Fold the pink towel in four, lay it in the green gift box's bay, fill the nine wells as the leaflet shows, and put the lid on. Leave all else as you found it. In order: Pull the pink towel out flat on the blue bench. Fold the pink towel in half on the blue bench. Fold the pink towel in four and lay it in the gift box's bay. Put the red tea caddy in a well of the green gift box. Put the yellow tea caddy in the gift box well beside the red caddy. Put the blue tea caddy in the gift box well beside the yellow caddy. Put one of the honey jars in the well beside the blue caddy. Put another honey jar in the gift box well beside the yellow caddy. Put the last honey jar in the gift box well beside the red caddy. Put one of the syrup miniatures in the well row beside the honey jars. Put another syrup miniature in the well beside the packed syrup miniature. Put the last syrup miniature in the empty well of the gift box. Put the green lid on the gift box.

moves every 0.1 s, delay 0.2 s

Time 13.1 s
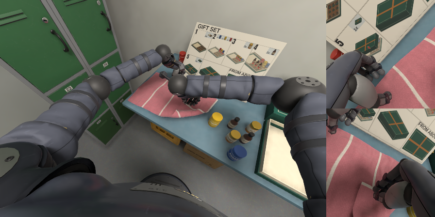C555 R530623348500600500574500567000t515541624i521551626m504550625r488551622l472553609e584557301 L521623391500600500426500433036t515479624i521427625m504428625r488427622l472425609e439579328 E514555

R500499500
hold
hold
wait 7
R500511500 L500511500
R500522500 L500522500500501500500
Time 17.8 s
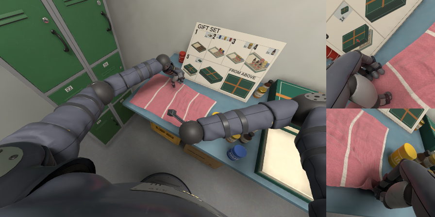C555 R538633308500600500574500567000t513544623i521551626m504550625r487550622l471552609e596565295 L522633392500600501425501434040t516479624i521424625m505426625r488424622l472422609e441584326 E514555

R500498502t501474502i501524500m500519500r500524501l502524499 L499504500
R501497502t500482500i500522498m501513498r501513499 L499502500t499506500m500494501
R501495501i500513497m501508497r501508498l502507499e499491502 L499499500t499505501m499495501
R500487500i500504499m500505499e498479505 L499489500i500499501m499495501
R500478500i500499500e497471505 L499477500t500496500i500501500m499500500r500503500l500503500
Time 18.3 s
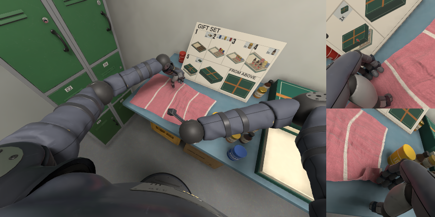C555 R538631308500600500574500567045t515517624i521579625m504576625r488575622l473579609e596563295 L521633391500600500425500434051t515486624i521419625m504420626r488423622l472421609e441583326 E514555

R501468503500499500500e499459504 L488471499500498500500t501487499i500506500m500505499
R503462507500498500500e500449500 L474472497500496500500t500499500i500500499m500501500r500501500l501500500
R508468519500495500500e510456492 L461483496500494500500t500494500i500504500m500503500r500502500l500502500
R514478533499491500500e519471485 L452494496500492499500t500504500i500501500m500501500r500498500l500497500
R520489541499489500500e524484482 L448501495499491500500
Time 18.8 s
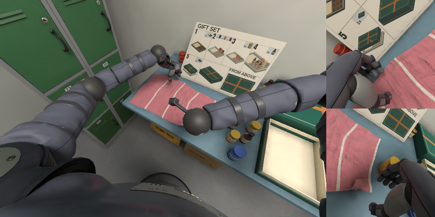C555 R540615313500600501572500570046t515517624i521577625m504577625r488577621l473579609e597541295 L511621391500600501429500430044t515481624i521422625m504422625r488425622l473423609e430579326 E514555

R522497545500489500500e523498483 L449501495499492500500t500504500e457497485
R521507542501489500500e519509488 L450502495499492500500e459496483
R517515535501490500500 L451501495500492500500e463495482
R510520522501494500500 L459501496500494500500
R504522508 L471501498500495500500
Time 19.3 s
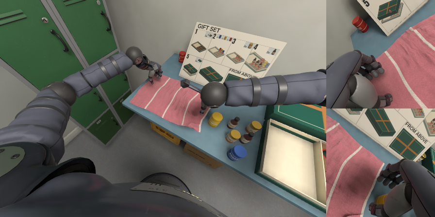C555 R550615334500600500556501583046t515517624i521577625m504577625r488577621l473579609e607540287 L483621387501600500441501419044t515483624i521424625m504424625r488423622l472421609e406578317 E514555

R501516501 L485501499
hold
L500500499
hold
R499501499 L500501500
